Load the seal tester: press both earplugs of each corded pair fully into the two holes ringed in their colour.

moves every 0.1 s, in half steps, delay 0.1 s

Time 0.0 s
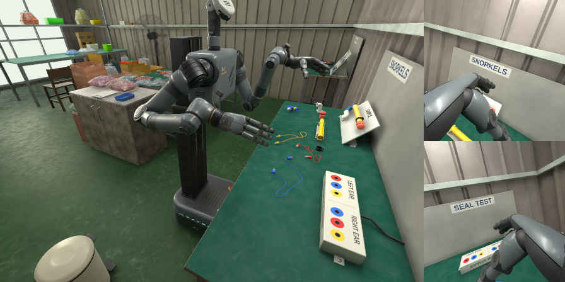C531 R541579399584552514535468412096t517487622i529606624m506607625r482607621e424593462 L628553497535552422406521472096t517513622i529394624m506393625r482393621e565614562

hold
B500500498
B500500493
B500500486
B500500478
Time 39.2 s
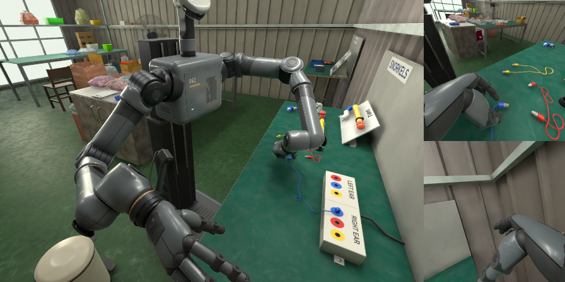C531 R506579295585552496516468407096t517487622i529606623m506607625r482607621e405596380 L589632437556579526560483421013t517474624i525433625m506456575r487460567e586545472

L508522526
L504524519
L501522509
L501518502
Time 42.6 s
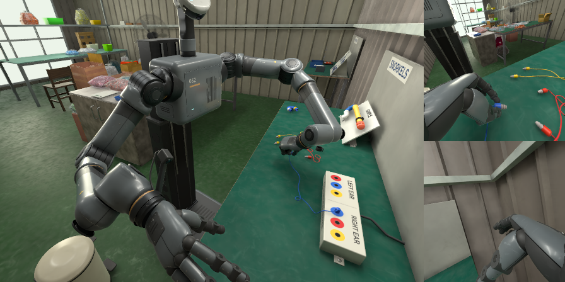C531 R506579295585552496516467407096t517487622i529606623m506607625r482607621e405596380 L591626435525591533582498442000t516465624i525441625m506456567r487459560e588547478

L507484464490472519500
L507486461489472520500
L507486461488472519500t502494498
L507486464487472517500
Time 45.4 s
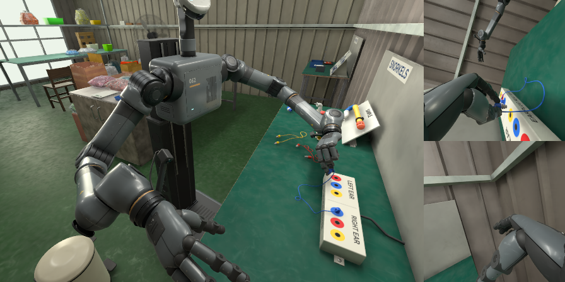C531 R506579295585552496516468407096t517487622i529606623m506607625r482607621e405596380 L609615390517571431574537556000t517465624i525441625m506455566r487458559e584576512

L514504492488480491500t502494498i500506498
L510504494492486493500t502495499i500504499
L505502497495492496500
L503500501496496498500t501495499m500501501
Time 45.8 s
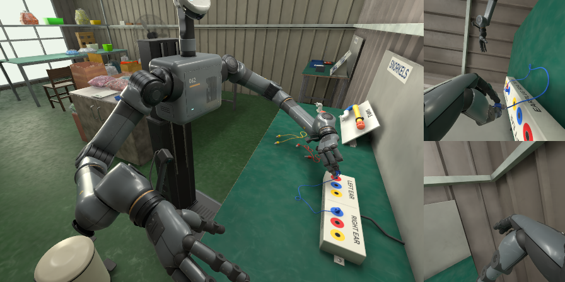C531 R506579295585552496516467407096t517487622i529606623m506607625r482607621e405596380 L612616388531564429568537563000t517465623i525441625m506455567r487458560e581580514

hold
hold
hold
L502510496
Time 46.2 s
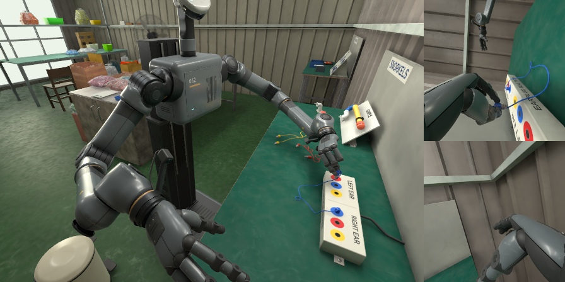C531 R506579295585552496516467407096t517487622i529606623m506607625r482607621e405596380 L612615388532562429568537563000t517465623i525441625m506456567r487458560e581581515

L509520495
L510526494503500501500
L513528495
L507524496
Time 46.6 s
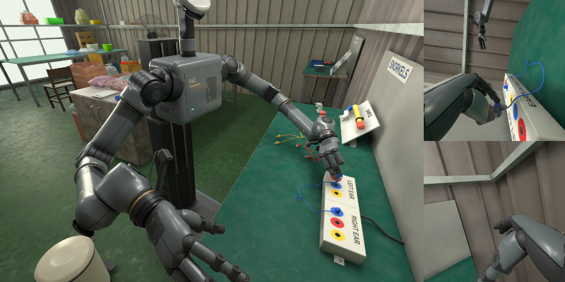C531 R506579295585552496516467407096t517487622i529606623m506607625r482607621e405596380 L614620387532563429568537564000t517465623i525441625m506456567r487458560e580583512

L502518499
L500514500
L500514500
L501516502
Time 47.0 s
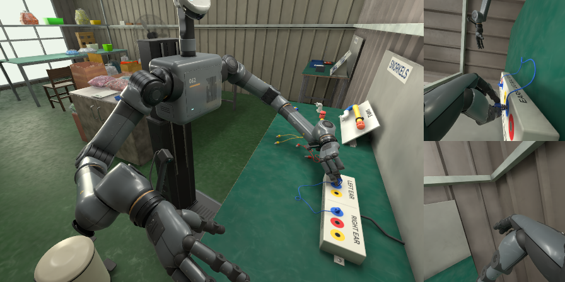C531 R506579295585552496516467407096t517487622i529606623m506607625r482607621e405596380 L615624387532563429568537564000t517465623i525441625m506456567r487458560e579585510

L503516501
L503518501i499506498
L503518501t502496499i500505498
L497510499t501499500i500502500
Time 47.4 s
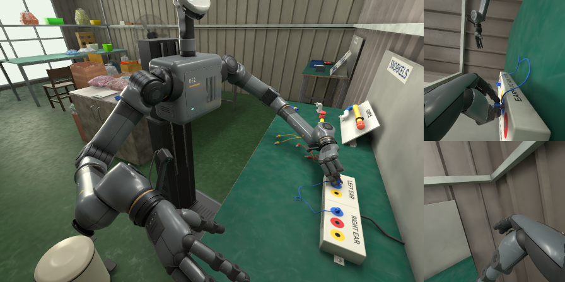C531 R506579296585552496516467407096t517487622i529606623m506607625r482607621e405596380 L615626387532563429568537563000t516464623i525441625m506456567r487458560e579586510

L494498497503500501500t500501500i500499500
L494492494513502499500t500502500i500498500
L495486491524504498500t500502500i500497500
L501474495529504497500t501501500i500497500
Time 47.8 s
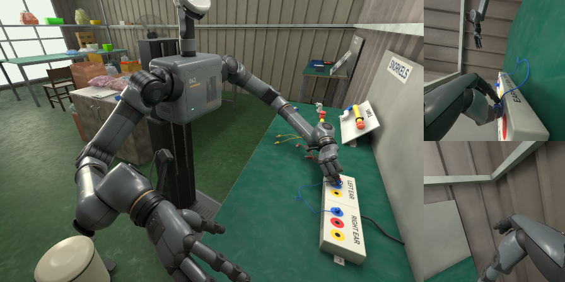C531 R506579296585552496516467407096t517487622i529606623m506607625r482607621e405596380 L614626387532568433569532565003t515468624i525440625m506456567r487458560e582580509

L508466502529502497500t501504499i501494500m500500501r500500501
L518468511530500499500t501507499m500500504r500501504
L523476516530500499500t500506500m500500505r500501505
L518486511530500499500t500503500m500500505r500501505
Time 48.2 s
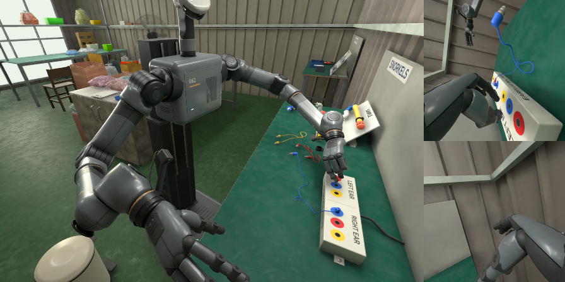C531 R506579295585552496516467407096t517487622i529606623m506607625r482607621e405596380 L617620388532580449570516570011t517473623i525434625m506456570r487459562e589563505

L504496500529500497500m500500504
L501500497517500497500r500500502
hold
hold
